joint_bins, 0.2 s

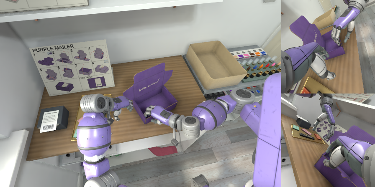R joints 108 22 -88 122 15 -76 78, 510 100 888, 39 20 -90, 81 40 44, 23, tips 16 30 123, 21 72 125, 4 65 125, -13 67 122. L joints 94 41 -32 82 86 -95 -40, 573 219 922, -3 1 -100, -35 94 2, 62, tips 15 -8 124, 21 -85 125, 4 -85 125, -13 -86 121. Torso joints 320. Base. Camera 253 271 1548, 52 -24 -82, -41 -91 0

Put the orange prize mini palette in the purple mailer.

132 129 135 126 147 116 126 70 127 126 129 128 126 128 128 129 128 128 128 128 125 134 131 126 118 138 142 165 128 128 128 128 128 128 128 128 128 128 128 128 128 128 128 128
